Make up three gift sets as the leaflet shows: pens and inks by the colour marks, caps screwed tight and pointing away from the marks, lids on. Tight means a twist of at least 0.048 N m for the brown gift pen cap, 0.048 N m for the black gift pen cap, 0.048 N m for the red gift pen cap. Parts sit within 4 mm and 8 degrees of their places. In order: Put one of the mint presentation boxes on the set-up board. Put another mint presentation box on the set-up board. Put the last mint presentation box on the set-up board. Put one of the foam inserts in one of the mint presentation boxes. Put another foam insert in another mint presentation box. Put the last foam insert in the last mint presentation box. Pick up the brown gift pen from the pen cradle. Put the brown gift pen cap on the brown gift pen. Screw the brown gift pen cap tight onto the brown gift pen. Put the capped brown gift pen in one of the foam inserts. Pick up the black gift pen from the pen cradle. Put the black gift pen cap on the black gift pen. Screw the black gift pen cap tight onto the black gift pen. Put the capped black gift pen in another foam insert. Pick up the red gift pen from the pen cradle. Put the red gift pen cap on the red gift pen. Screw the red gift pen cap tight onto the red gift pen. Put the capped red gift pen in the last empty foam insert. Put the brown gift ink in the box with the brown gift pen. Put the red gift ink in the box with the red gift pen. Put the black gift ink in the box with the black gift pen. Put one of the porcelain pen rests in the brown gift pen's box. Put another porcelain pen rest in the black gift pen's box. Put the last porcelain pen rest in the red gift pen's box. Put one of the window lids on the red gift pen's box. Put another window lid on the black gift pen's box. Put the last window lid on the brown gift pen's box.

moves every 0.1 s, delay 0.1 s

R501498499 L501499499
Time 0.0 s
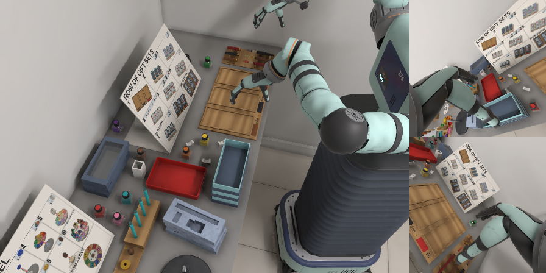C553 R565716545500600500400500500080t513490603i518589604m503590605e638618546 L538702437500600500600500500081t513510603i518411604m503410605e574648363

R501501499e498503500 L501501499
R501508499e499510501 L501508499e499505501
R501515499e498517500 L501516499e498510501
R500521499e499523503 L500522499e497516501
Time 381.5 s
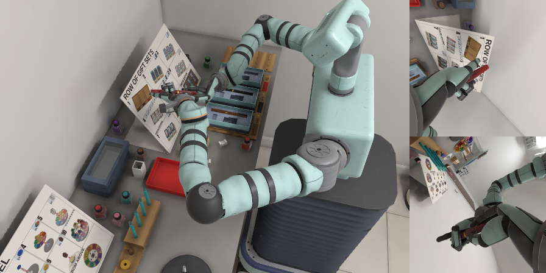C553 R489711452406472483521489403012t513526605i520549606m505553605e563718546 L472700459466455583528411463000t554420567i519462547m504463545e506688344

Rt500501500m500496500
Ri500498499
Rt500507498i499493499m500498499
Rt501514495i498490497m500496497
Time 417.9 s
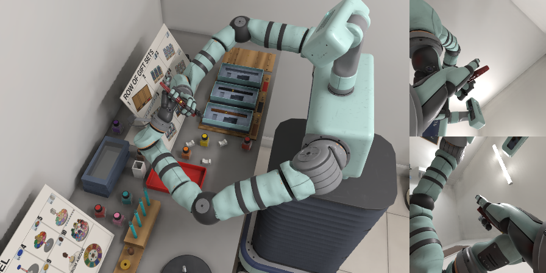C553 R485713426464509407556422471000t554581567i519546570m504546572e537700518 L484689437533406490454493412000t553420567i519462547m504463545e507730362

R502501502t500499500i500505507m500504505 Lt494497499
R505503500i500502503 Lt497499499
R508505498i500501502m500504505 Lt497499499
R512507496
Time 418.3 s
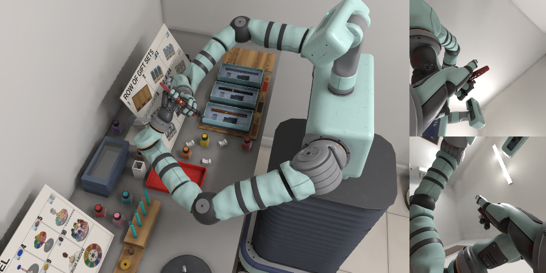C553 R486714426464509407555422471000t554580567i519551577m504550577e537701519 L484689437533406490454493412000t548417566i519462547m504463545e507730362

R516511493i500501501m500502504e500506500 Lt498499500
R520515491t500501500i500501501
R520515491i500501501m500501502
R518512492
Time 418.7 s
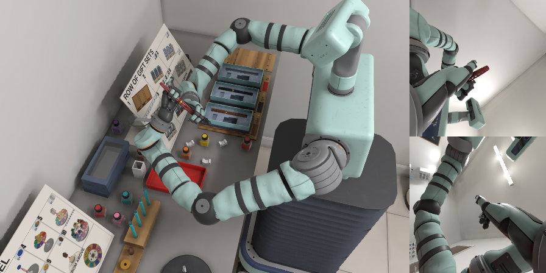C553 R492720423463509407555422471000t554580567i519552577m504553582e538704520 L484689437533406490454493412000t546416565i519462547m504463545e507730362

R513509495m500501500
R506503498
hold
hold
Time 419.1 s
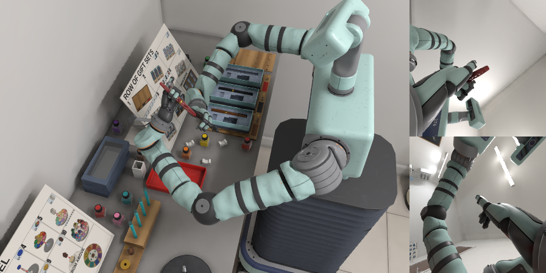C553 R497724421463509407555422471000t554581567i519552578m504554583e539707520 L484689437533406490454493412000t546416566i519462547m504463545e507730362

Ri500500501
Rt506492505i500502508m500501502
Rt510468520i500511522m500507511
Rt496442533i500527525m500520519
Rt465425532i501531517m501529518
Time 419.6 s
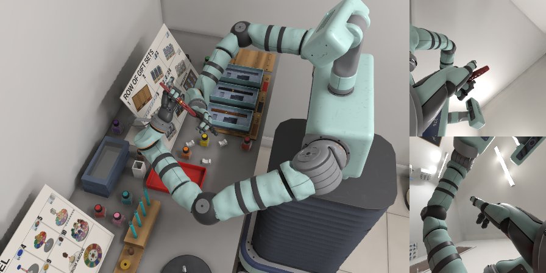C553 R497724421464509407556422471000t562564579i519559594m504558590e539707520 L484689437533406490454493412000t546416566i519462547m504463545e507730362

Rt452437519i501525505m501528511
Rt463460505
Rt479481497
Rt491492497
